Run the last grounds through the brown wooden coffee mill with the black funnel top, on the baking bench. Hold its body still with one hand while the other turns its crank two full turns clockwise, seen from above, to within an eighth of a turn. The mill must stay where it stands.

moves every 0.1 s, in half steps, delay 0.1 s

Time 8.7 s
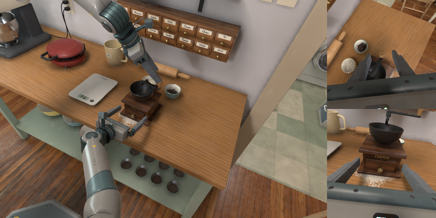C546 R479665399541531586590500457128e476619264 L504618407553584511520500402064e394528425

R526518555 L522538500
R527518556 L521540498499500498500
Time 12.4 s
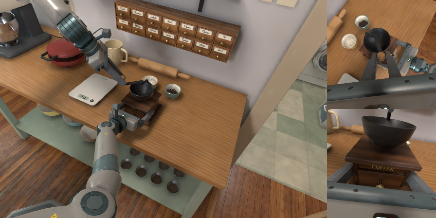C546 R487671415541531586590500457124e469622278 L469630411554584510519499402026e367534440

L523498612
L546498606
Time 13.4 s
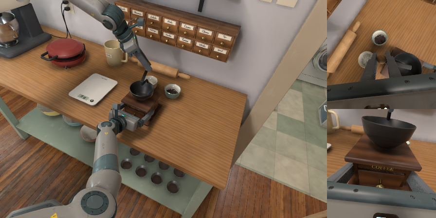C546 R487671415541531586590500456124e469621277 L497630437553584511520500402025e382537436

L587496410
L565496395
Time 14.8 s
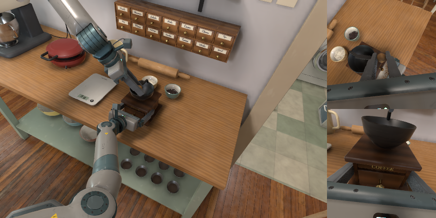C546 R487671415541531586590500457124e469621278 L486630396554583511520500402026e390531429

L398500567
L417500585
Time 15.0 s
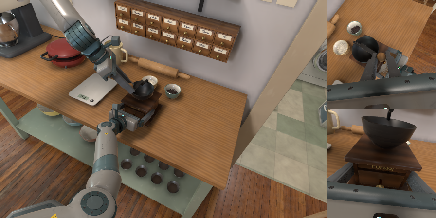C546 R487671415541531586590500457124e469622278 L477630399554583511520499402025e381532434

L442500601
L464500610
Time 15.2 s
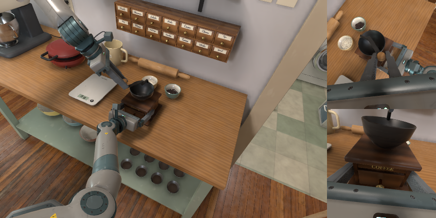C546 R487671415541531586590500457124e469621278 L471630406554584510519499402026e372533438

L492498615
L515500614
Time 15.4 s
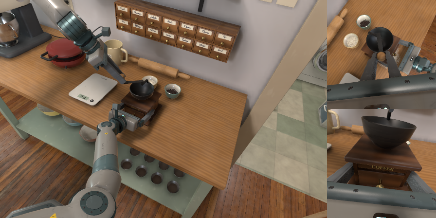C546 R487671415541531586590500457124e469621278 L468630414554584510520499402026e365535441

L541498610
L562498598
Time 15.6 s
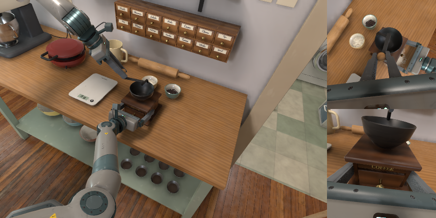C546 R487671415541531586590500457124e469622278 L469630423553584510520499402025e361536442

L580498582e560510489
L598498562e582512482
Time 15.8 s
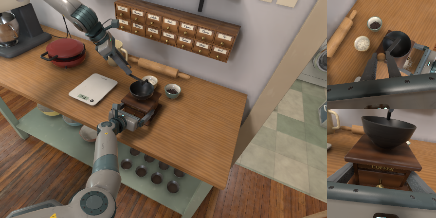C546 R487671415541531586590500457124e469622278 L474630431553584510520499402026e362537442

L613496541
L625496516
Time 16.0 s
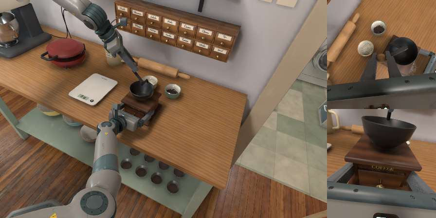C546 R487671415541531586590500457124e469621278 L481630436553584510520499402026e367537441

L631496488
L629496463
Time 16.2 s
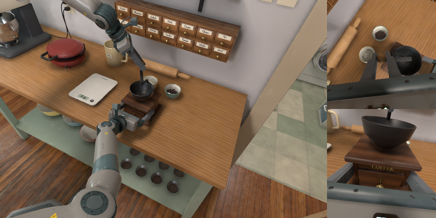C546 R487671415541531586590500457124e469621277 L491630438553584510520500402025e375538438

L614496437
L595496416
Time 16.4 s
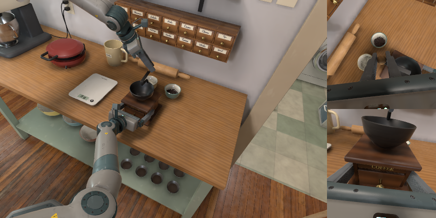C546 R487671415541531586590500456124e469622277 L501630436553584511520500402026e385538435

L570496399e585494447
L546496388e568488451
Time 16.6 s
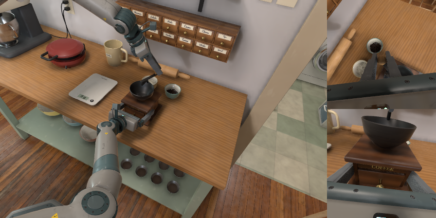C546 R487671415541531586590500456124e469621277 L508630430553584511520500402025e393538430

L522496388e546492465
L503496395e529498479
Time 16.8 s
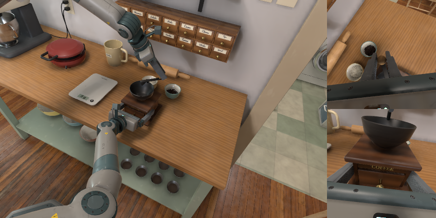C546 R487671415541531586590500456124e469621278 L512630422554584511520500402026e398537426

L489496414e515502490
L483496434e507502496
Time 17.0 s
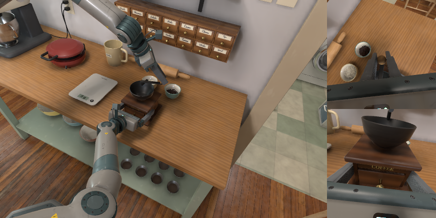C546 R487671415541531586590500457124e469621278 L512630414554584511520500402026e401536424

L486496457
hold
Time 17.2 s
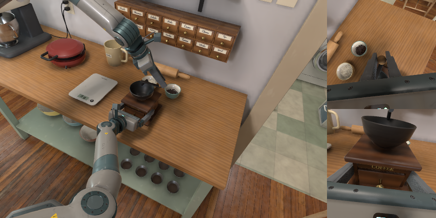C546 R487671415541531586590500456124e469621278 L511630410554584511520500402026e401536424

hold
hold
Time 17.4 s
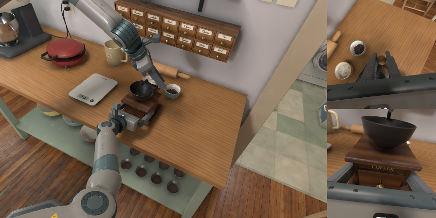C546 R487671415541531586590500456124e469621278 L511630408554584511520500402026e401536424

hold
hold
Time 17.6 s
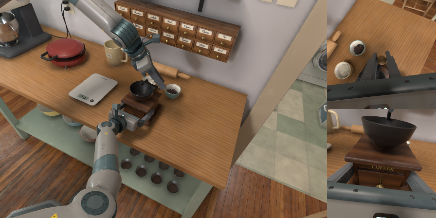C546 R487671415541531586590500456124e469621278 L511630408554584511520500402025e401536424

R499498498
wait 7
R499498498500500500510 L498496497500500500540
L498496497500500500540
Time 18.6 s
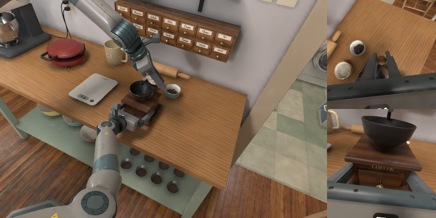C546 R487671415541531586590500456124e469621278 L511630408554584511520500402025e401536424

L498496497500500500540
L496498498
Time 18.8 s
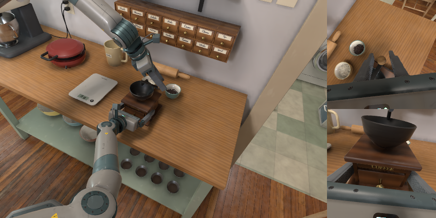C546 R487672415541531586590500456128e469621278 L511630408554584511520500402061e401536424

hold
hold
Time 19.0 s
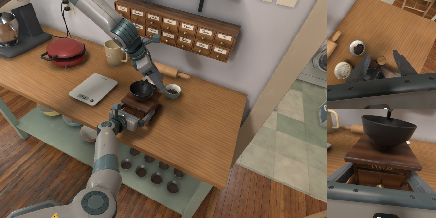C546 R487672415541531586590500456128e469621278 L511630408554584511520499402070e401535424

R499496496
R495496489 L495490496
R491492479 L491480497
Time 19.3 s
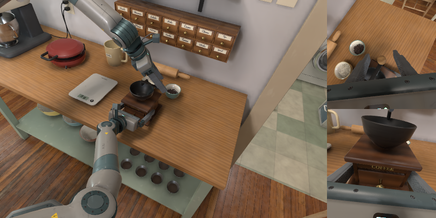C546 R487671415541531586590500457128e469621278 L511630408554584511520499402070e401535424

R482486462 L484460494
R474476443 L474440493
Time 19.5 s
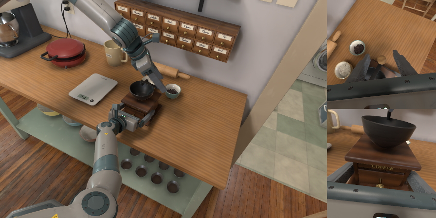C546 R487671414541531586590500456128e469621277 L510629408553584511520499402070e401535424

R462468420 L465416490
R452460402 L456396488e449454507
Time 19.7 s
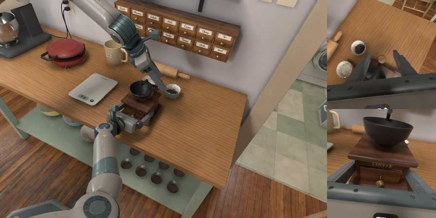C546 R485670411542531585590500456128e471621274 L509625408554584511520500402070e399533424

R445454390 L453382487e444452506
R445448388 L452378486e443452504
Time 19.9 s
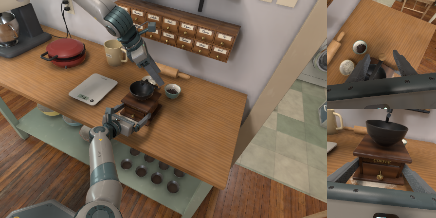C546 R482668404542531585590500456128e474620268 L506618407554584511520500402070e394529425

R450444394 L455382486e446456502
R455442405 L459394489e454460499
